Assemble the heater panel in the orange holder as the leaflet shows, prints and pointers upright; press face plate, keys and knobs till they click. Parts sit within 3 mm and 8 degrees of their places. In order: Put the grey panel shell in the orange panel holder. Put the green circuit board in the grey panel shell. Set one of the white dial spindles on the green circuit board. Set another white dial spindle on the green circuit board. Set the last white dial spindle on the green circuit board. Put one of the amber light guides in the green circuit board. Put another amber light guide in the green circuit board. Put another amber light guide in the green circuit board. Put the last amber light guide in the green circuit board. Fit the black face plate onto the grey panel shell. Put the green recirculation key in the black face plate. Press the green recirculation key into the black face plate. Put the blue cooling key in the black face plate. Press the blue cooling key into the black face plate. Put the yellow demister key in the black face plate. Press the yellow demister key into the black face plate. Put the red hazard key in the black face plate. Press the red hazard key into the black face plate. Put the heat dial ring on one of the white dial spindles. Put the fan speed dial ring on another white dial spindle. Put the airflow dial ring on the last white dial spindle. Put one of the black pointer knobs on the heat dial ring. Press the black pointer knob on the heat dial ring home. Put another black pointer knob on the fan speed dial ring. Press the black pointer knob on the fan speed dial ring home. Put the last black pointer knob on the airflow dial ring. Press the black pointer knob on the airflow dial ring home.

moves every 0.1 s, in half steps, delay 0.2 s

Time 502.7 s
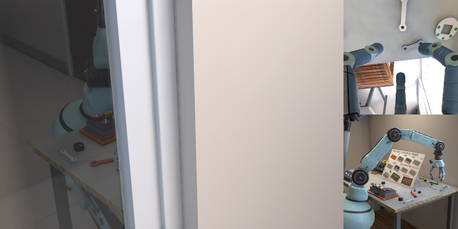C526 R469698588501600499507499400064t500460647i535520647m465520647e451613672

hold
hold
R508500492500498500500
R521502481500496500500
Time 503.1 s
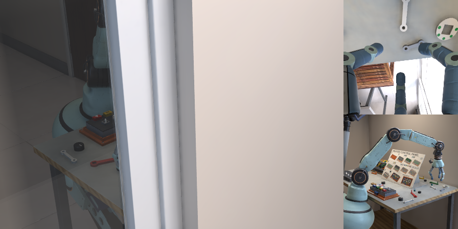C526 R469698588501600499507499400064t500460647i535520647m465520647e451613672

R539510463498490500500
R554518450498486498500
R564524438498486498500
R566528434498486500500
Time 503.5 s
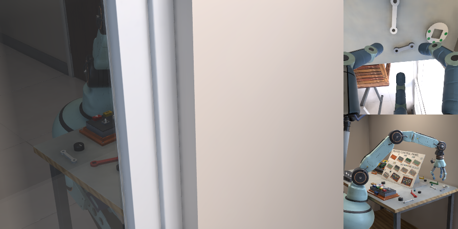C526 R475699583502600498512498401064t500460647i535520647m465520647e453617668

R556528444498490500500
R546528456498492500500
R527524473
R512520486500498498500
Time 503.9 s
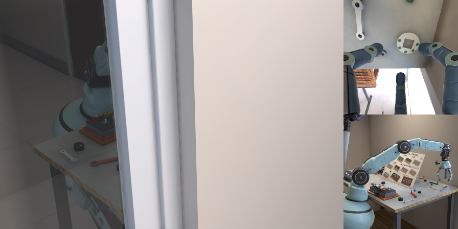C526 R488705570502600498521498402064t500460647i535520647m465520647e459635655

hold
R500502498
hold
hold
